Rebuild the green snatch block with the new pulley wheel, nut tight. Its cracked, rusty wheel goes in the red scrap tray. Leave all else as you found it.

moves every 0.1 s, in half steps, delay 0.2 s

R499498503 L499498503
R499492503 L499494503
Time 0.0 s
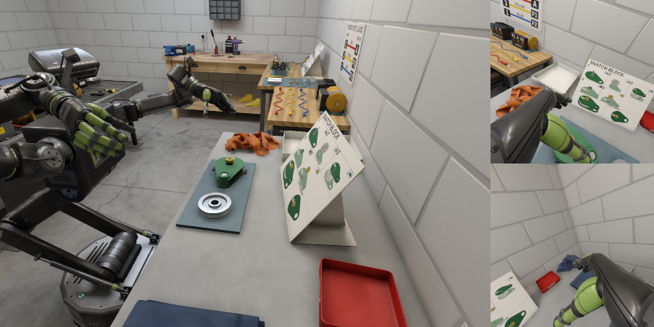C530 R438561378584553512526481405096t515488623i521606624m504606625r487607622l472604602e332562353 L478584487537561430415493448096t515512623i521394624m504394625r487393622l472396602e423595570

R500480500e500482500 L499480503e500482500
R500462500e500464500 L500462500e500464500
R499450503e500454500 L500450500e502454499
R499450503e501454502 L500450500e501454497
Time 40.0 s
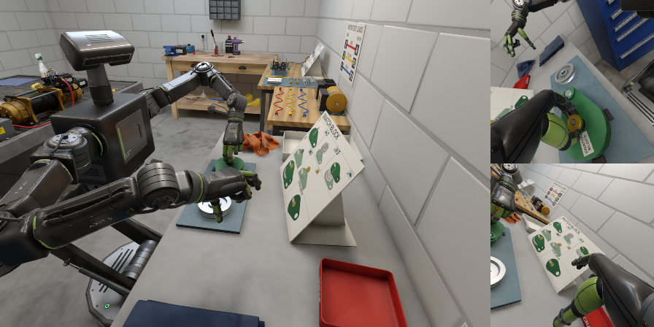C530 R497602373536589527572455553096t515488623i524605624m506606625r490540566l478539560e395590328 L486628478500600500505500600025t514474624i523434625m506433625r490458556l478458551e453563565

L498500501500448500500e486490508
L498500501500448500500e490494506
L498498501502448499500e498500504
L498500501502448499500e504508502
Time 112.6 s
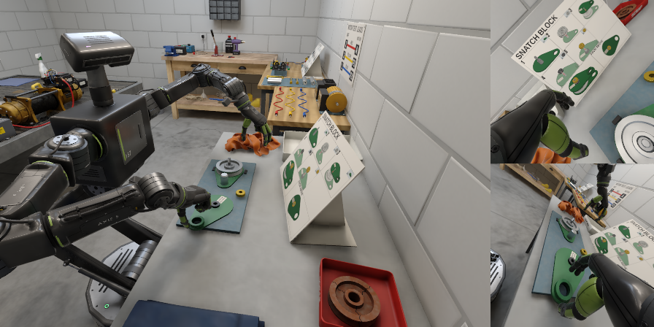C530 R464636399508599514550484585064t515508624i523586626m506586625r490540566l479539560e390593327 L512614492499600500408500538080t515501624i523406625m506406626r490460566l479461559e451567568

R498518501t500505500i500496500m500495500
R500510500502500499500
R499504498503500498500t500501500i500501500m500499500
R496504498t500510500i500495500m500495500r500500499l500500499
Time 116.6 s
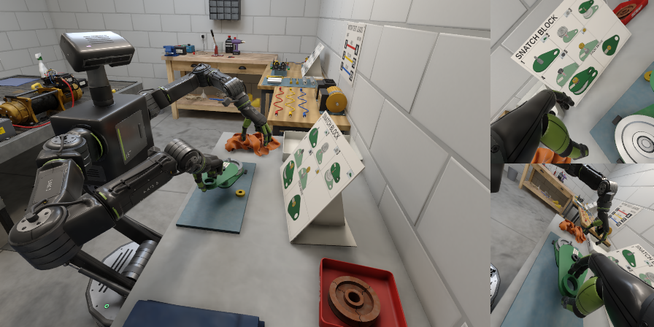C530 R473620423507598520534479592043t515520624i524577625m505578626r490543556l478542551e416591335 L512614492499600500408499538080t515501624i523406625m506406626r490460566l479461559e451567568

R523494575504484500500
R522494573503486498500
R520494566505488497500
R514494553505490497500
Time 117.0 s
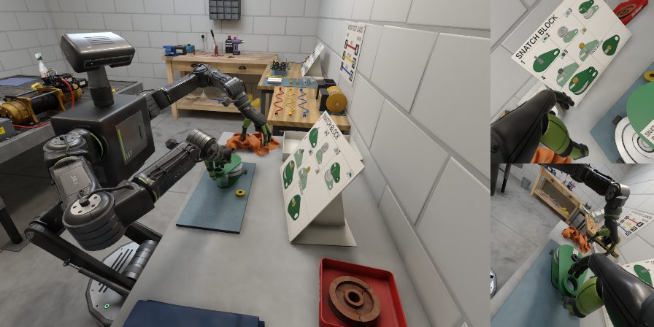C530 R478621440505598520523479595043t515520624i524577625m505578626r490543556l478542551e432590346 L512614492499600500408500538080t515501624i523406625m506406626r490460566l479461559e451567568

R507500531503494498500
R504506514503496498500
R499504503t505539485m500475489
R497496499506500499500
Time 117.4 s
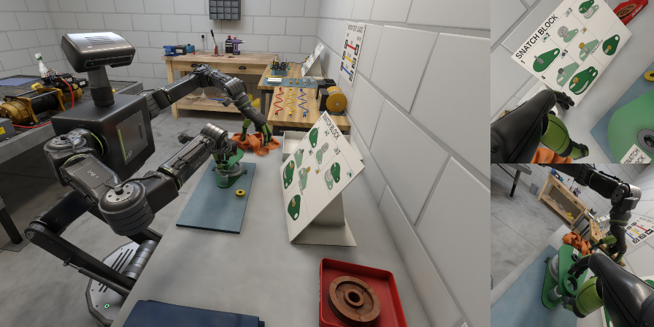C530 R482621451504598521515479597043t515520624i524577625m505578626r490543556l478542551e441591355 L512614492499600500408500538080t515501624i523406625m506406626r490460566l479461559e451567568

hold
hold
hold
hold
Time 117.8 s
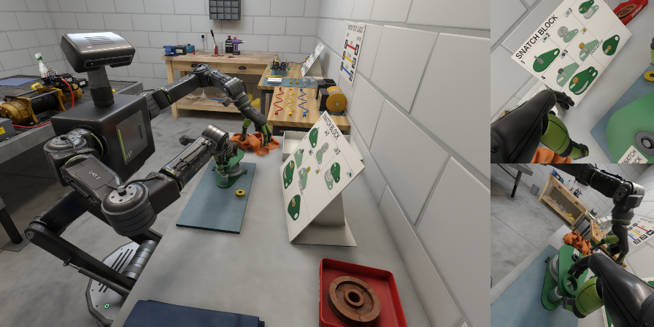C530 R482623452504598521515478597043t516519624i524577625m506578625r490543556l478542551e441592355 L512614492499600500408500539080t515501624i523406625m506406626r490460566l479461559e451567568

R498494497503500501500
hold
hold
hold
R496492505
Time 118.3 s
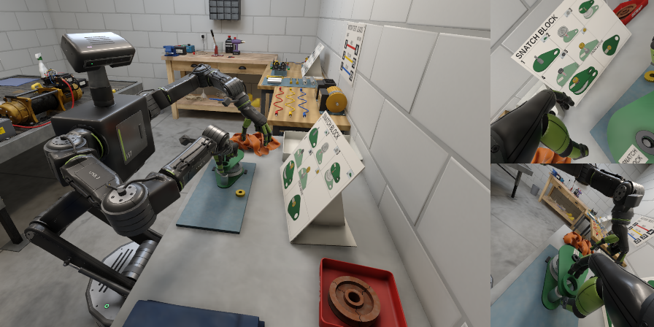C530 R482623451503598521515479597043t516519624i524577625m506578625r490543556l478542551e441592355 L512614492499600500408500538080t515501624i523406625m506406626r490460566l479461559e451567568

R497492511
R498494508
R498494504
hold
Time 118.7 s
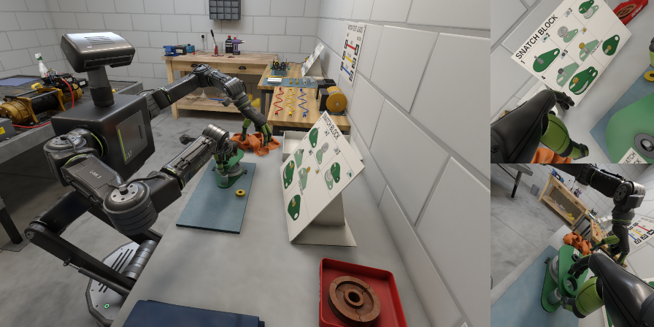C530 R482622453503598521515479597043t516519624i524577625m506577625r490543556l478542551e442592356 L512614492499600500408500538080t515501624i523406625m506406626r490460566l479461559e451567568

hold
Rt503540486
hold
hold
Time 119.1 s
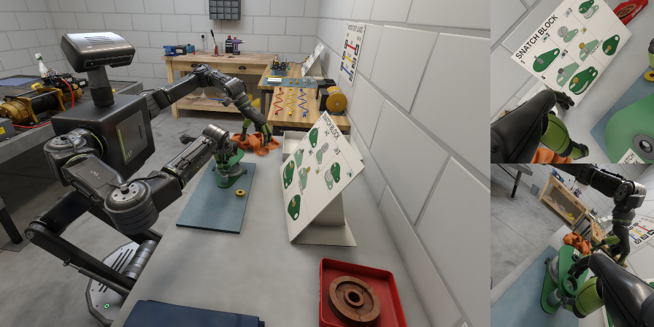C530 R482623453503598521515479597043t516519624i524577625m506577625r490543556l478542551e442592356 L512614492499600500408500539080t515501624i523406625m506406626r490460566l479461559e451567568

R497494492
R497494488
R496494490
hold
hold
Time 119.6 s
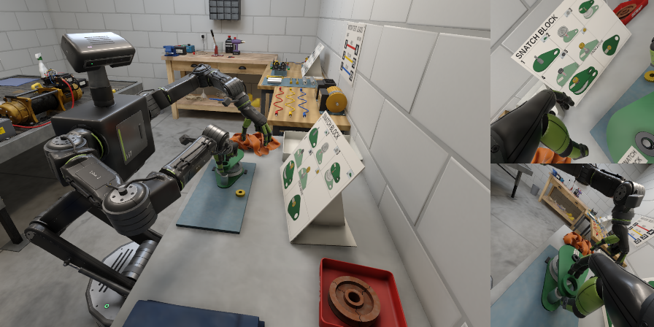C530 R482623452503598521515479597043t516519624i524576625m506577625r490543556l478542551e442592356 L512614492499600500408500539080t515501624i523406625m506406626r490460566l479461559e451567568

hold
hold
R499502498e500496500
R499510498e497502499
R499512498
